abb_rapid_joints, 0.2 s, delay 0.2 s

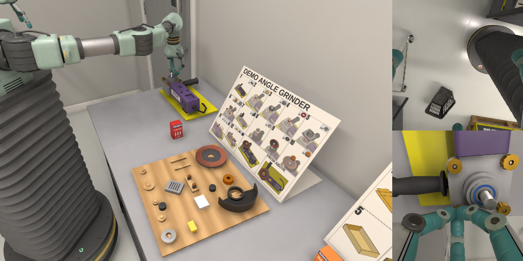R joints 84 46 -83 50 -129 108 46, 595 -471 107, 0 0 -100, -23 97 0, 2, tips 0 -11 147, 8 1 146, -7 3 146. L joints 115 48 -83 115 -112 133 -67, 391 227 337, 0 0 -100, 0 -100 0, 142, tips 0 82 147, 71 -41 147, -71 -41 147. Torso joints 400. Base. Camera -517 -955 663, 75 25 -61, 32 -95 0
T_ROB_R: MoveAbsJ [84.2,46.3,-83.2,50.1,-129.3,108.3,45.6], vmax, fine, tool0;
T_ROB_R: g_MoveTo 1.5;
T_ROB_R: Set_thumb [0.0,-10.5,147.1];
T_ROB_R: Set_index [8.0,0.6,146.2];
T_ROB_R: Set_middle [-6.9,3.5,146.2];
T_ROB_L: MoveAbsJ [114.7,48.4,-82.9,115.3,-112.5,133.1,-67.4], vmax, fine, tool0;
T_ROB_L: g_MoveTo 142.1;
T_ROB_L: Set_thumb [0.0,82.0,146.6];
T_ROB_L: Set_index [71.1,-41.0,146.5];
T_ROB_L: Set_middle [-71.1,-41.0,146.5];
Set_torso [400.5];
Set_base [0.0,0.0,0.0];

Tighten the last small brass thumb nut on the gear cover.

T_ROB_R: MoveAbsJ [78.9,45.5,-72.8,50.3,-138.8,112.1,95.5], vmax, fine, tool0;
T_ROB_R: g_MoveTo 11.0;
T_ROB_R: Set_thumb [0.0,-9.5,146.6];
T_ROB_R: Set_index [10.7,11.0,149.1];
T_ROB_R: Set_middle [-14.9,4.1,149.3];
T_ROB_L: MoveAbsJ [114.7,48.2,-83.1,115.0,-112.6,133.1,-67.6], vmax, fine, tool0;
